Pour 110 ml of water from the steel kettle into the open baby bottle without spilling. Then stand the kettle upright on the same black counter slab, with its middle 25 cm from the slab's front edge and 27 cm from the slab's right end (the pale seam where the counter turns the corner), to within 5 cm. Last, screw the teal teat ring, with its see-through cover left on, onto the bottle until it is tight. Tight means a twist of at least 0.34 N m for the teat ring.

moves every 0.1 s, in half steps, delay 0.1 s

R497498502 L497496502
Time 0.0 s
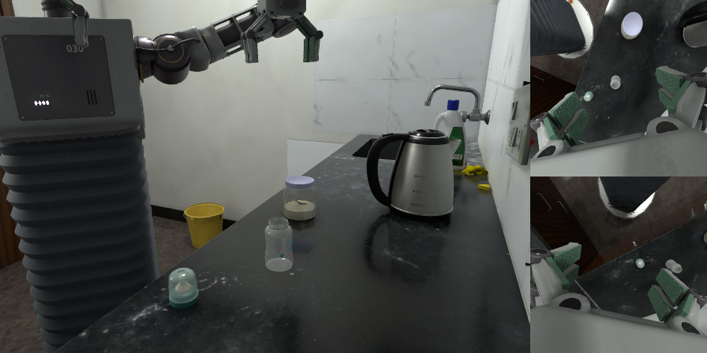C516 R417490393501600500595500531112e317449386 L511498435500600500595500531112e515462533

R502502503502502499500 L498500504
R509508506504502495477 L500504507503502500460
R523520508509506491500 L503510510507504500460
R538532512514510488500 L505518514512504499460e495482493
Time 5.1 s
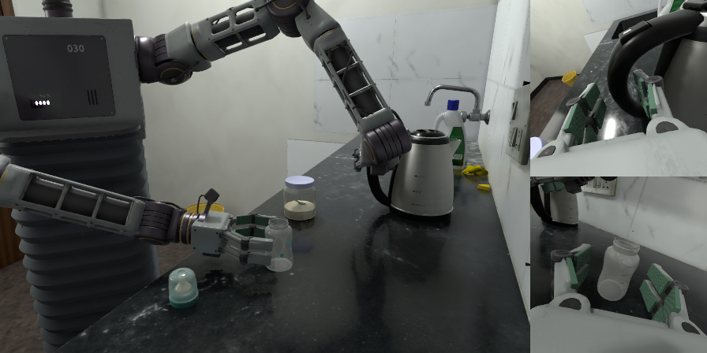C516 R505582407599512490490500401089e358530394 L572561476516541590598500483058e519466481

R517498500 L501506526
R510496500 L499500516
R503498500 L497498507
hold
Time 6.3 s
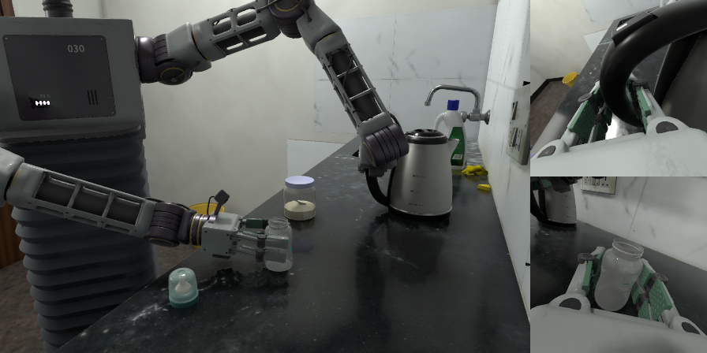C516 R509583407599512490490501401052e362531397 L573564481515541590598502482032e520467484

R498492501499500498490 L497490502
R498490501 L496486501
R497484502 L497474500
R494478502 L497462500
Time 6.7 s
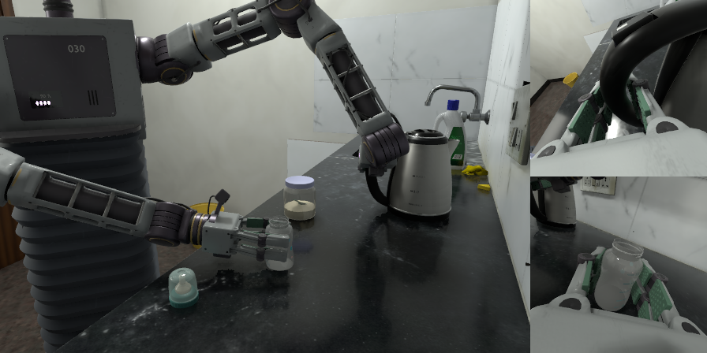C516 R509582407599512490490500401052e362531397 L573563481515541590598503482032e520466484

R494474502500500500500 L497456500
R496476501 L496456498
R496480501 L497464500
R497486500 L497474500
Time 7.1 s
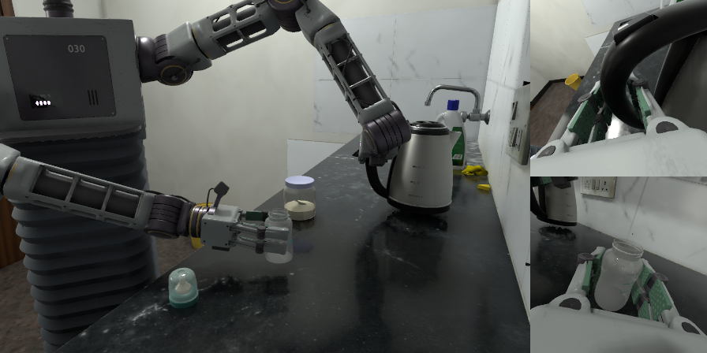C516 R509578407599512490490500401052e362528395 L573556481515541590598504482032e519462486

hold
hold
L498490501497500490500
L497490500498500487500
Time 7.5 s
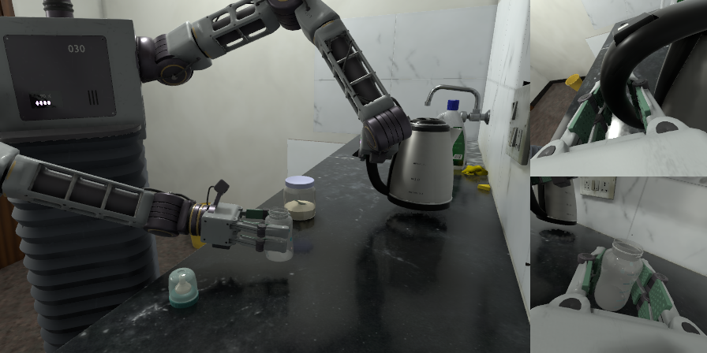C516 R509577406599512490490500401052e362527395 L573555481514541590598504482032e519461487

hold
L496490501497500490500
L497490502497500490500
hold
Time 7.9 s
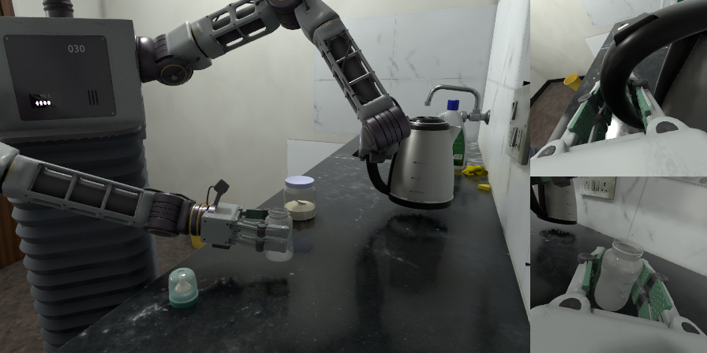C516 R509577406599512490490500401052e362527395 L573555481515541590598502482032e518461487

L497492500
hold
L497490500497500490500
R495494503
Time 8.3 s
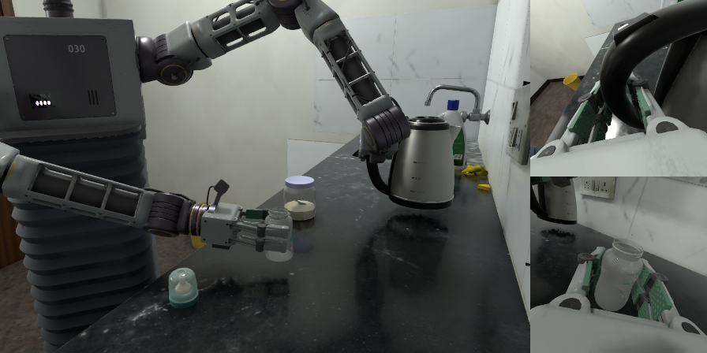C516 R509577406599512490490500401052e362527395 L573555481516541590598501483032e518461487

hold
hold
hold
L497488500
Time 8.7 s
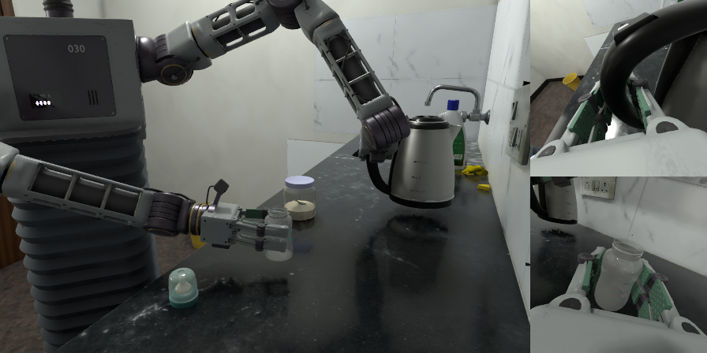C516 R509577407599512490490500401052e362527395 L573555481516541590598500483032e518461487

R496494501 L497482500
L496476498499502491500
R494494499500502500500 L495472496500506490500
R496496498 L494472492501510492500
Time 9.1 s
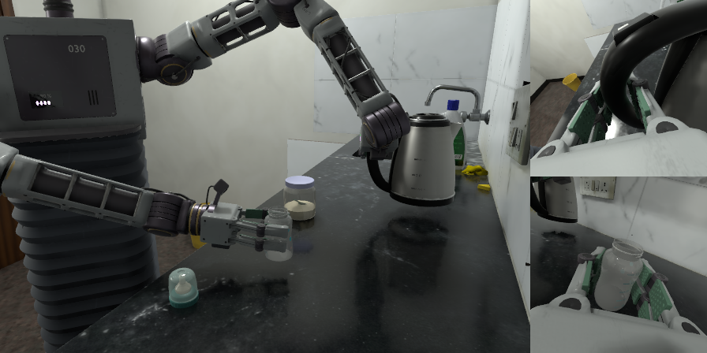C516 R509577406599512490490500401052e361527395 L573553481517541590598500482032e518460488

R496496498500502500500 L494470487503514493500e491486484
R496494498500504500500 L494470485503518493500e488482484
R497494495 L492470481504524492500e487478485
R497494495500504500500 L491470477504528492500e486478483
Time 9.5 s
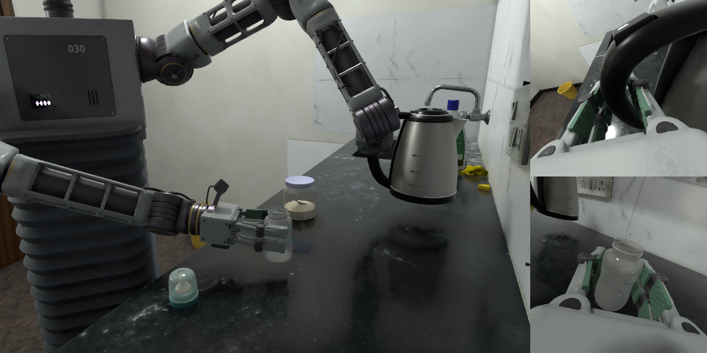C516 R509577406598512487487500401052e362527395 L572548478527538588595502470032e516455487

R495496493500506500500 L490474475505532494500e484478482
R495496493499506498500 L490478473505534497500e483478483
R495494493499506498500 L490482473505536497500e492486499
R495494493500506500500 L489484471505536497500e501496512
